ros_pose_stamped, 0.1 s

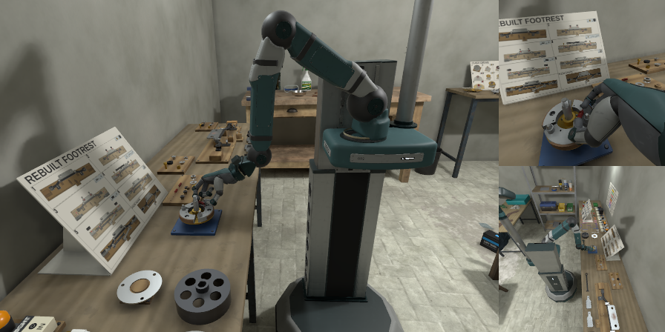R 195 -511 57, 61 -40 -68, -55 -84 0, 14, tips 17 26 107, 18 67 108, 6 45 63. Base. Camera 963 -293 508, -92 -7 -39, -6 100 -4
pose: {position: {x: 0.1955, y: -0.5111, z: 0.0575}, orientation: {x: 0.879, y: -0.263, z: 0.381, w: 0.113}}
gripper: {position: 0.0143}
thumb: {thumb_x: 0.0174, thumb_y: 0.0263, thumb_z: 0.1066}
index: {index_x: 0.0177, index_y: 0.0666, index_z: 0.1081}
middle: {middle_x: 0.0062, middle_y: 0.0446, middle_z: 0.0628}
base: {forward: 0.0000, left: 0.0000, turn_left: 0.000}

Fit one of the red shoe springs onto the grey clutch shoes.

pose: {position: {x: 0.1962, y: -0.5112, z: 0.0611}, orientation: {x: 0.879, y: -0.263, z: 0.381, w: 0.113}}
gripper: {position: 0.0000}
thumb: {thumb_x: 0.0174, thumb_y: 0.0306, thumb_z: 0.1045}
index: {index_x: 0.0186, index_y: 0.0602, index_z: 0.1057}
middle: {middle_x: 0.0062, middle_y: 0.0446, middle_z: 0.0627}
